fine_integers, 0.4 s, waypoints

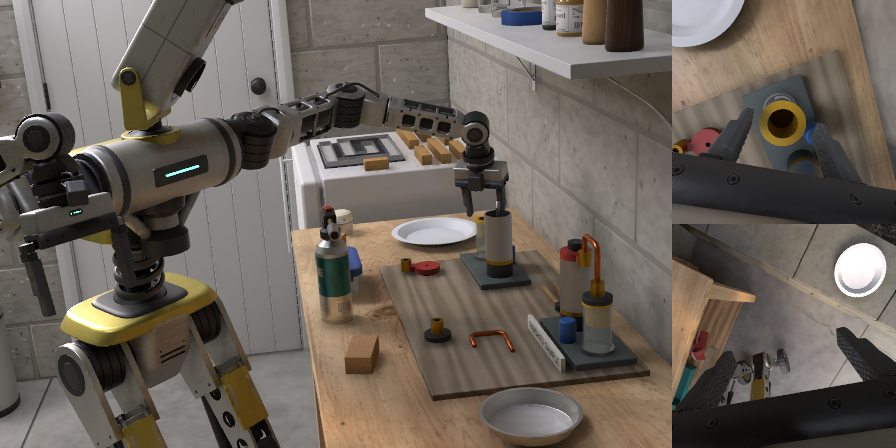R 339 -360 346, 22 -1 -97, -9 -100 0, 110. L 241 746 139, -5 24 -97, 98 22 0, 65. Base. Camera 1368 -1006 772, -64 71 -29, 75 65 -8
33932,-35987,34619,31136,-1381,3516,11000,24116,74584,13872,-18388,-22977,-2251,6549,0,0,0

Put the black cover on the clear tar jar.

33916,-36007,34613,31138,-1378,3522,11000,26431,67537,22012,-17873,-24442,-1199,3749,-3,5,-1
